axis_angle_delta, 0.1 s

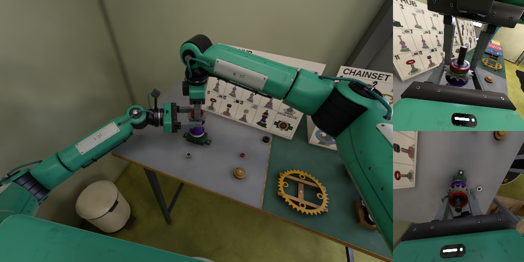R 599 112 153, -1 -1 -100, -97 -22 1, 44. L 599 113 126, 32 -94 -10, -95 -32 1, 67. Base. Camera 134 18 559, 67 14 -73, 20 -98 0

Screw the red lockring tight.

right position: 0.0 0.0 0.0; rotation: 0.03 0.03 1.00 5.5; gripper: 3.5
left position: 0.0 0.0 0.0; rotation: -0.30 0.37 0.88 0.3; gripper: 5.8
base: 0.0 0.0 0.0
